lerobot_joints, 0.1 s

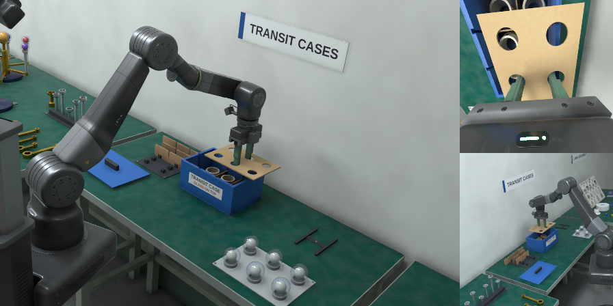R joints 27 48 61 0 71 -98, 579 -334 944, 0 0 -100, 95 -32 0, 46. Torso joints 428. Base. Camera -908 -827 1729, 84 31 -44, 39 -91 11
{"j1.pos": 26.6, "j2.pos": 48.1, "j3.pos": 60.8, "j4.pos": -0.2, "j5.pos": 71.0, "j6.pos": -98.0, "grip.pos": 42, "t1.pos": 428.3, "forward.pos": 0.0, "left.pos": 0.0, "turn_left.pos": 0.0}

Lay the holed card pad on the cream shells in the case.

{"j1.pos": 22.8, "j2.pos": 47.7, "j3.pos": 62.5, "j4.pos": 0.0, "j5.pos": 69.8, "j6.pos": -94.4, "grip.pos": 38, "t1.pos": 428.3, "forward.pos": 0.0, "left.pos": 0.0, "turn_left.pos": 0.0}
